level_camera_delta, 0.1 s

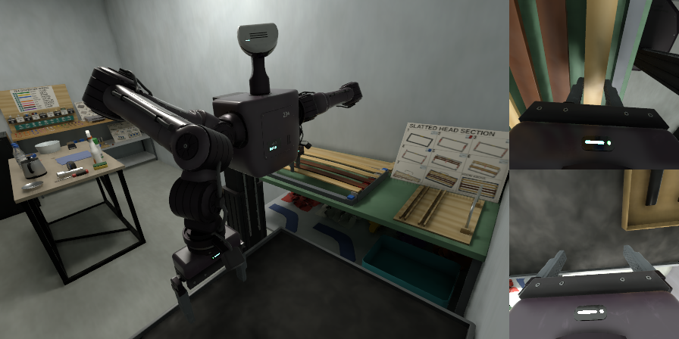R -106 399 341, 0 100 0, -73 0 -69, 110. L 175 576 1277, 1 100 -1, -73 0 -69, 38. Base. Camera 1441, -4 40 91, 100 9 0

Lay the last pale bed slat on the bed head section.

R500500500500500500500 L501504500501500501462 B500500500
